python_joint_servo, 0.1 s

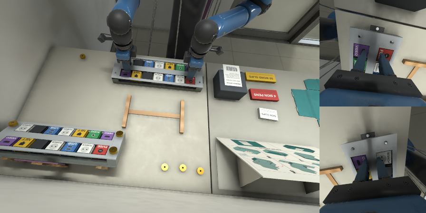R joints -22 -15 121 0 -106 -88, 321 -121 56, 0 -1 -100, -94 -34 0, 26. L joints -25 -32 132 0 -100 -45, 224 148 56, 0 0 -100, 94 34 0, 38. Torso joints 723. Base. Camera 692 173 644, -39 -12 -91, -42 91 6
right.servo_j([-0.378, -0.256, 2.108, -0.006, -1.856, -1.542])
right.gripper.move(0.026)
left.servo_j([-0.439, -0.555, 2.307, 0.001, -1.753, -0.782])
left.gripper.move(0.038)
torso.move(0.723)
base.move(0.000, 0.000, 0.000)

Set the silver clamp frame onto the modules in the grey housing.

right.servo_j([-0.375, -0.255, 2.110, -0.001, -1.858, -1.545])
right.gripper.move(0.041)
left.servo_j([-0.439, -0.555, 2.306, 0.001, -1.752, -0.781])
